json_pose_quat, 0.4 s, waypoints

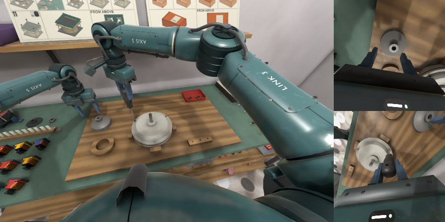R 512 64 242, 0 0 -100, 71 70 0, 31. L 583 274 120, 1 0 -100, 9 -100 0, 64. Base. Camera 109 -18 518, 70 -16 -70, -22 -98 0
{"right": {"position": [0.512, 0.064, 0.242], "rotation": [0.001, 0.386, 0.923, -0.001], "gripper": 0.031}, "left": {"position": [0.583, 0.274, 0.120], "rotation": [0.000, -0.999, -0.044, -0.004], "gripper": 0.064}, "base": [0.000, 0.000, 0.000]}

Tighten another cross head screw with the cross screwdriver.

{"right": {"position": [0.513, 0.064, 0.240], "rotation": [0.002, 0.522, 0.853, -0.001], "gripper": 0.022}}
